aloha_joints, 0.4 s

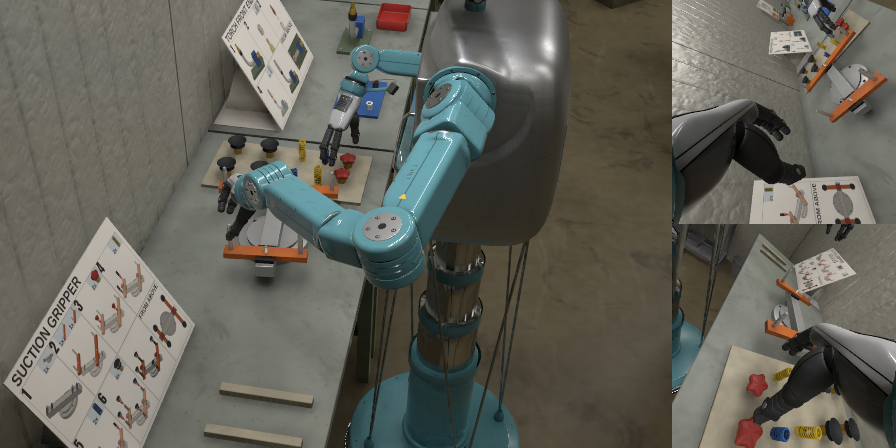R joints -14 32 3 114 63 -75 -56, 301 -264 946, 0 1 -100, 43 90 1, 96, tips 15 -10 123, 23 101 125, 6 104 125. L joints 48 78 -61 123 76 -32 -32, 429 261 1122, 42 2 -91, -36 92 -15, 53, tips 15 -13 124, 24 -80 126, 6 -81 126. Torso joints 482. Base. Camera 20 1511 2167, 13 -77 -63, -99 -17 1
[0.830, 1.356, -1.061, 2.144, 1.324, -0.564, -0.560, 0.55, 0.015, -0.013, 0.124, 0.024, -0.080, 0.126, 0.006, -0.081, 0.126, -0.236, 0.564, 0.047, 1.998, 1.092, -1.308, -0.976, 1.00, 0.015, -0.010, 0.123, 0.023, 0.101, 0.125, 0.006, 0.104, 0.125, 0.482, 0.000, 0.000, 0.000]

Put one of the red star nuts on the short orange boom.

[0.830, 1.356, -1.061, 2.144, 1.324, -0.564, -0.560, 0.55, 0.015, -0.013, 0.124, 0.024, -0.080, 0.126, 0.006, -0.081, 0.126, -0.227, 0.531, -0.001, 1.871, 1.070, -1.232, -1.060, 0.66, 0.015, 0.009, 0.124, 0.023, 0.088, 0.126, 0.006, 0.084, 0.125, 0.482, 0.000, 0.000, 0.000]
